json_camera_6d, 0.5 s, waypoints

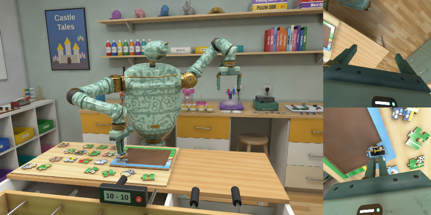R -213 227 1261, 3 98 21, -44 21 -88, 11. L 390 -116 1416, 3 98 21, 99 -6 14, 110. Base. Camera 555, -2 -98 -21
{"right": {"position": [-0.213, 0.227, 1.261], "rotation": [0.899, 0.067, -0.432, -0.436, 0.206, -0.876], "gripper": 0.011}, "left": {"position": [0.390, -0.116, 1.416], "rotation": [-0.147, -0.206, 0.967, 0.989, -0.056, 0.139], "gripper": 0.110}, "base": [0.000, 0.000, 0.000]}

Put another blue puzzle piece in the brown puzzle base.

{"right": {"position": [-0.159, 0.238, 1.245], "rotation": [0.995, -0.011, -0.101, -0.096, 0.211, -0.973], "gripper": 0.000}, "left": {"position": [0.390, -0.116, 1.417], "rotation": [-0.147, -0.206, 0.967, 0.989, -0.054, 0.139], "gripper": 0.110}, "base": [0.000, 0.000, 0.000]}
